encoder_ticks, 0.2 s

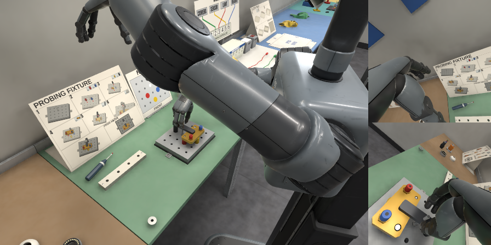R joints -14 56 0 123 81 -70 -49, 413 -300 101, 0 0 -100, 38 93 0, 26, tips 16 26 123, 26 69 124, 6 69 124, -14 43 57. L joints 120 34 -80 62 -91 83 -126, 601 -83 533, 0 0 -100, -100 0 0, 96, tips 17 13 122, 29 -106 123, 6 -107 125, -18 -107 121. Torso joints 744. Base. Camera 253 535 783, 14 -77 -63, -97 -22 4
1893,2682,2049,3444,2975,1251,1494,26,16,26,123,26,69,124,6,69,124,-14,43,57,3412,2438,1138,2748,1017,2997,610,96,17,13,122,29,-106,123,6,-107,125,-18,-107,121,744,0,0,2048

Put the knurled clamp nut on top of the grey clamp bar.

1891,2691,2068,3459,2989,1238,1508,33,16,23,123,25,71,124,6,71,124,-14,42,62,3412,2438,1138,2747,1017,2997,610,96,17,13,122,29,-106,123,6,-107,125,-18,-107,121,744,0,0,2048
